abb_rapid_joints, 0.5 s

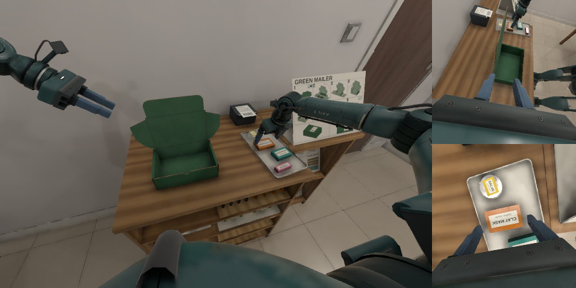R joints 83 59 -94 82 -98 65 -158, 559 -381 56, 26 2 -97, 6 -100 0, 96. L joints 81 38 -55 65 112 -92 -59, 571 179 279, 1 -72 -70, -100 -1 0, 39. Torso joints 363. Base. Head -15 42. Camera 110 -22 497, 72 -19 -67, -26 -97 0
T_ROB_R: MoveAbsJ [82.9,58.7,-94.5,81.7,-97.7,65.0,-158.4], vmax, fine, tool0;
T_ROB_R: g_MoveTo 96.2;
T_ROB_L: MoveAbsJ [81.4,38.2,-54.9,65.1,112.0,-92.3,-59.0], vmax, fine, tool0;
T_ROB_L: g_MoveTo 39.3;
Set_torso [362.6];
Set_base [0.0,0.0,0.0];
Set_head [-15.0,42.1];

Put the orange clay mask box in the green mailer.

T_ROB_R: MoveAbsJ [79.0,55.8,-95.0,77.4,-98.5,60.7,-159.2], vmax, fine, tool0;
T_ROB_R: g_MoveTo 90.2;
Set_base [-0.2,-0.1,0.0];
